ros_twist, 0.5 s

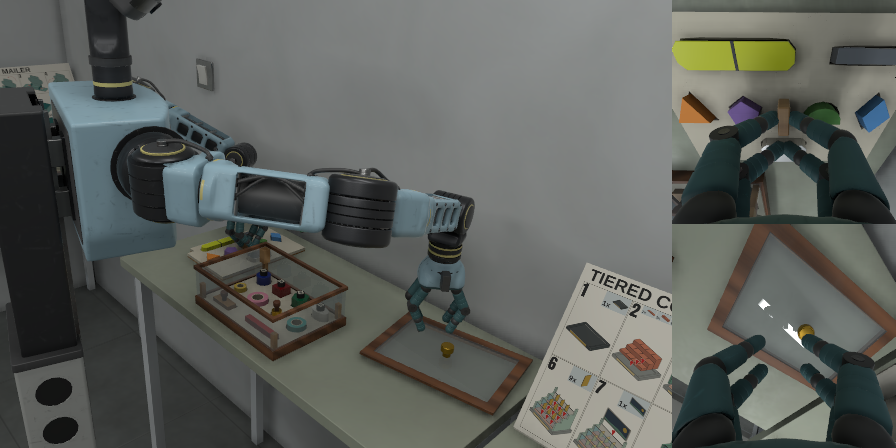R 539 -293 95, -1 1 -100, 87 -50 -2, 37, tips 18 -27 131, 19 26 131, -19 27 131, -19 -27 131. L 388 277 36, 3 -13 -99, 97 25 0, 6, tips 19 11 130, 19 -11 130, -19 -5 128, -19 5 128. Base. Camera -111 -1037 704, 46 80 -40, 88 -48 4

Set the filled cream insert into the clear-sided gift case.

right_twist: {linear: {x: 0.023, y: -0.026, z: -0.049}, angular: {x: 0.01, y: 0.00, z: -0.08}}
right_gripper: {position: 0.037}
right_thumb: {thumb_x: 0.000, thumb_y: 0.000, thumb_z: 0.000}
right_index: {index_x: 0.000, index_y: 0.000, index_z: 0.000}
right_middle: {middle_x: 0.000, middle_y: 0.000, middle_z: 0.000}
right_ring: {ring_x: 0.000, ring_y: 0.000, ring_z: 0.000}
left_twist: {linear: {x: -0.001, y: 0.001, z: 0.122}, angular: {x: 0.00, y: 0.00, z: 0.00}}
left_gripper: {position: 0.000}
left_thumb: {thumb_x: 0.000, thumb_y: 0.000, thumb_z: 0.000}
left_index: {index_x: 0.000, index_y: 0.000, index_z: 0.000}
left_middle: {middle_x: 0.000, middle_y: 0.000, middle_z: 0.000}
left_ring: {ring_x: 0.000, ring_y: 0.000, ring_z: 0.000}
cmd_vel: {linear: {x: 0.000, y: 0.000}, angular: {z: 0.000}}
